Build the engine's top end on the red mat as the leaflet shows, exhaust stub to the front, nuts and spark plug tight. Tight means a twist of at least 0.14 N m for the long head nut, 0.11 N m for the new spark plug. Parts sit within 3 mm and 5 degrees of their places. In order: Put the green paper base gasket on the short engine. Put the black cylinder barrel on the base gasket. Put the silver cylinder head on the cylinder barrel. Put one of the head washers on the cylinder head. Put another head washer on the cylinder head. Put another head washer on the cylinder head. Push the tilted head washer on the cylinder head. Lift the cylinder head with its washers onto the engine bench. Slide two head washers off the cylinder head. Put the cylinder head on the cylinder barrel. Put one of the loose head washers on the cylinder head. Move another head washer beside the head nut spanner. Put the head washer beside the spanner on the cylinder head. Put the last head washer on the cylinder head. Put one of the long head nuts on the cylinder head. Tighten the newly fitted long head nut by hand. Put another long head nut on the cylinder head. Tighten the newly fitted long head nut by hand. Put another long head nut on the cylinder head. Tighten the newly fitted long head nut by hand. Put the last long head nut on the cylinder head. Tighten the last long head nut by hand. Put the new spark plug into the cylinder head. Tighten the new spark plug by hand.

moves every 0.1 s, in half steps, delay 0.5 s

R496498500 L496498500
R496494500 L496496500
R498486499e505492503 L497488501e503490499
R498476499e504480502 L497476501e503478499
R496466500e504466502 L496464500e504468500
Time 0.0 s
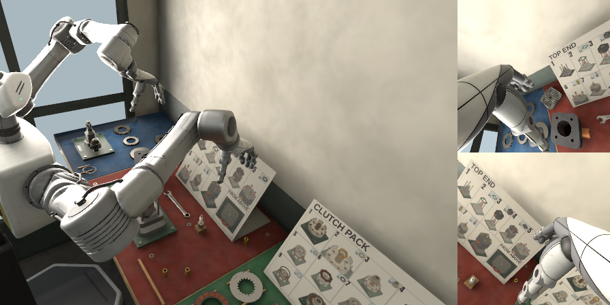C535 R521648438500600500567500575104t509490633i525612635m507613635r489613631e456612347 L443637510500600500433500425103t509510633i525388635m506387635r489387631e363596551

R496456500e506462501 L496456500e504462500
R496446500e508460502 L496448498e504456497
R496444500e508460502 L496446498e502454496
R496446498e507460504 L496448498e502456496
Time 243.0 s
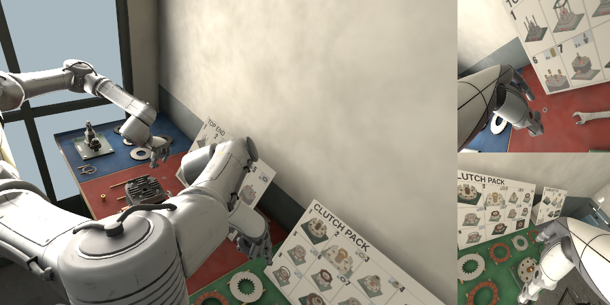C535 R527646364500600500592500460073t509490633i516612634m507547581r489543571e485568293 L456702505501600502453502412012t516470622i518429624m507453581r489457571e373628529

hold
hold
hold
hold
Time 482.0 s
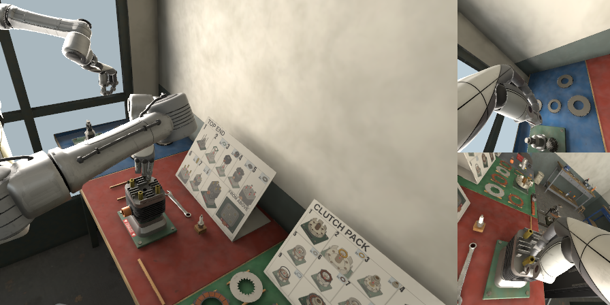C535 R452677460499600500534500406008t516533634i516568635m507547578r489543571e477594416 L398646542500600500460500408000t519455622i520442624m507453574r489455565e301578520

R502498496503392499500e520452461
R500498496502392501500
R499496497502392501500
R500498496502392501500
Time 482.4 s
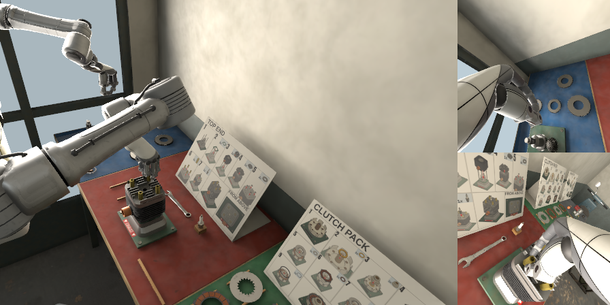C535 R452677460500600500594500466008t516533634i516568635m507547580r489543571e476581414 L398646542500600500460500408000t519455622i520442624m507453574r489455565e301578520

R502498496502392501500
R500498496502400501500e536474431
R500496496502436501500
R499496497501474503500 Lt500499499
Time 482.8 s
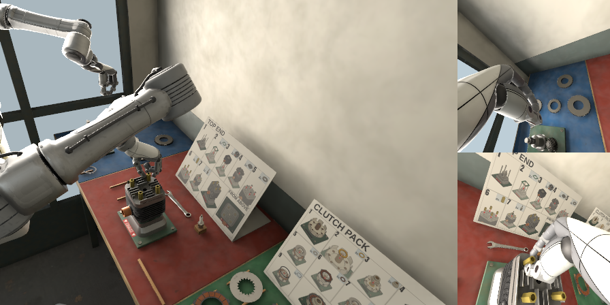C535 R453677460500600499591500542008t516533634i516568635m507547580r489543571e482572404 L398646542500600500460500408000t519455622i520442624m507453574r489455565e301578520

hold
hold
hold
R500500496502502501500t500503501i500497501
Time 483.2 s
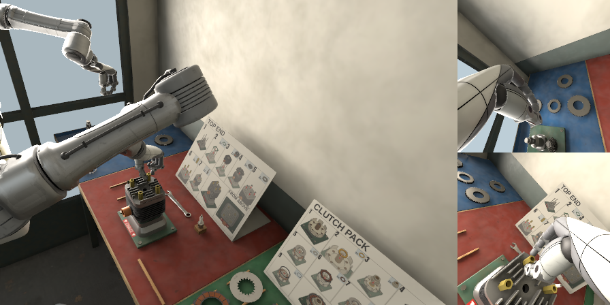C535 R453677460501600500540500592008t516533634i516568635m507547580r489543571e489567392 L398646542500600500460500408000t519455622i520442624m507453574r489455565e301578520

hold
R499498497500506500500t501504500i501495500 Lt500498500
R499498497500526500500t501506500i501493500
R499498497500550500500i501493500
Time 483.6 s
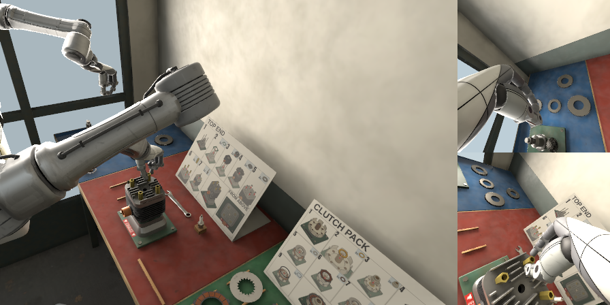C535 R453677461500600500535500594008t516533634i516568635m507547580r489543571e489567391 L397646542500600500460500408000t519456622i520443624m507453574r489455565e301578520

R497500496500576500500t500503499i500496499
R497500496498596499500t501509497i502490496m500500498r500500499
R497500496499606497500t502516494i503485493m500500496r500500497e453530577
R496500498499610497500t502518494i503483493
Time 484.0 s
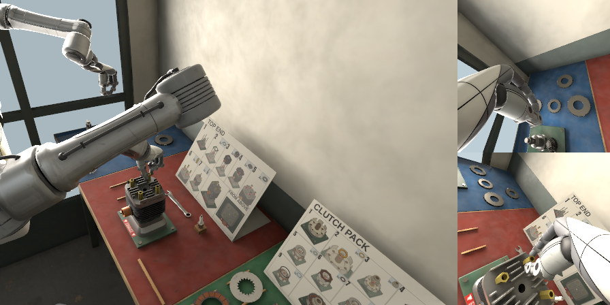C535 R453677460500600500539500592003t516536635i517564636m507547580r489543571e489568392 L398646542500600500460500408000t519456622i520443624m507453574r489455565e301578520

R496498498499610497500t502519493i503482493m500500497r500500497
R496498498501610498500t502518494m500500497r500500497
R498498499501608498500t502518494m500500497r500500497
R498498499500608500500t502518494i501482493m500500497r500500497
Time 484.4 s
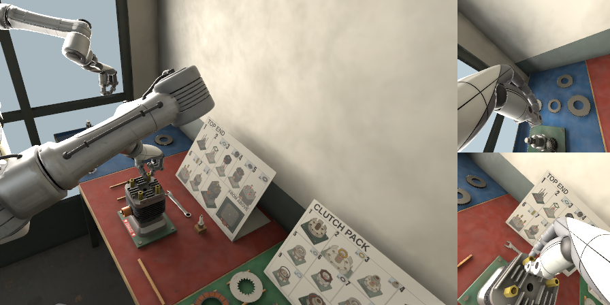C535 R453677460499600500577501564002t516537635i517563636m507548580r489543571e485572400 L398646542500600500460500408000t519456622i520443624m507453574r489455565e301578520

R500498500500610500500t502518494m500500497r500501497
R500498500500610500500t502518494m500500497r500501497
R498498499500608500500t502518494m500500497e503548506 Lt500498499
R498498499500608500500t502517494m500500497r500501498
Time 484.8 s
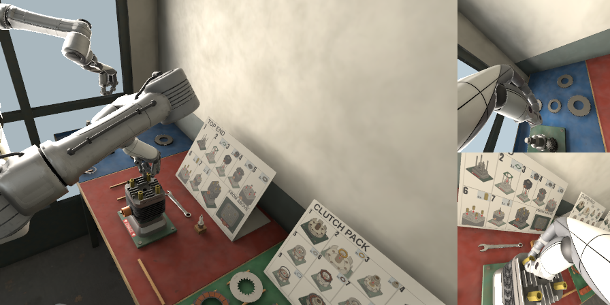C535 R453677460500600501598500482000t517539634i519562636m507548574r489543566e477582414 L398646542500600500460500408000t519456622i520443624m507453574r489455565e301578520

R500498500500610500500t502517494m500501497
R501498498500610500500t502517494r500501499
R501498498502610501500t502517494r499502499
R501498498502608501500t502517494
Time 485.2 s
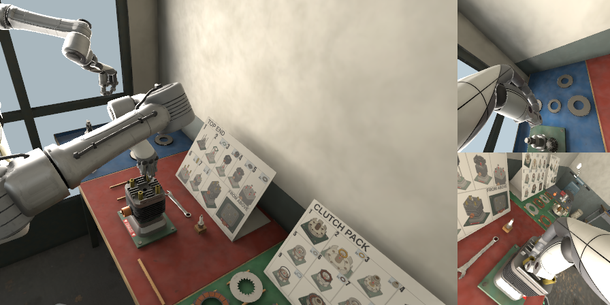C535 R452677460501600500565500424000t517539634i517562636m507548571r489544563e476590417 L398646542500600500460500408000t519456622i520443624m507453574r489455565e301578520

R501498498502608501500t502517494
R502498496502610501500t502517494
R502498496502610501500t502517494e558514424
R502498496502610501500t502517494
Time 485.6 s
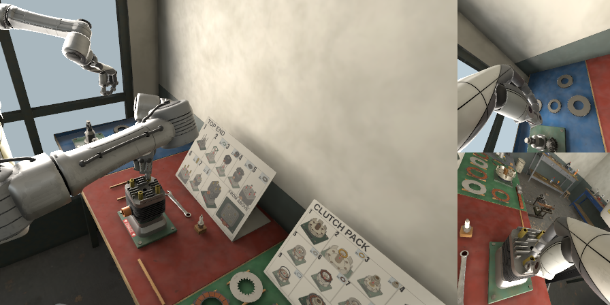C535 R452678460501600499483499401001t517539634i517562636m507549568r489545561e482601412 L398646542500600500460500408000t519456622i520443624m507453574r489455565e301578520

R502498496502610501500t501517494 Lt500498499
R502498496504610502500t501517494
R502498496504610502500t501517494
R500498496504610502500t501517494
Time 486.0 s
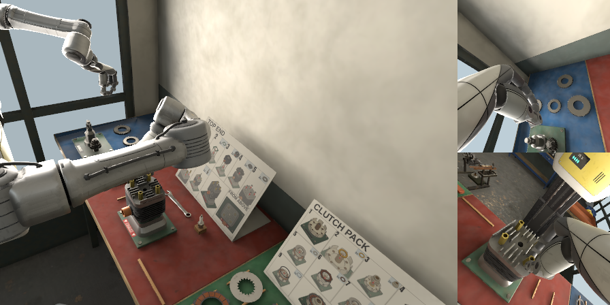C535 R452678461501600499419501441001t517539634i517562636m507549568r488547560e493606399 L398646542500600500460500408000t519456622i520443624m507453574r489455565e301578520

R500498496504610502500t501517494
R500498496504602502500t501517494
R500496496503566504500t501517494
R500496496504526502500t501518494
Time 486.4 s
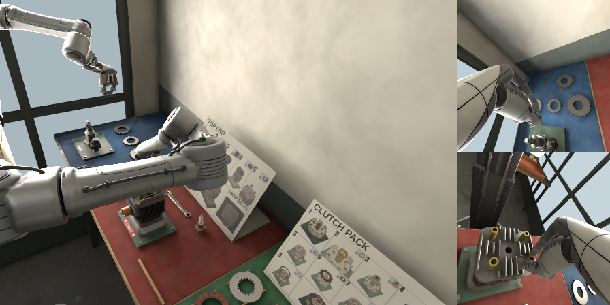C535 R453678461501600499401502515001t517539634i517562636m507549568r488547560e503604381 L398646542500600500460500408000t519456622i520443624m507453574r489455565e301578520

R500498496502506501500t501518494
Rt501518494
Rt501517494
Rt501513496i502486495
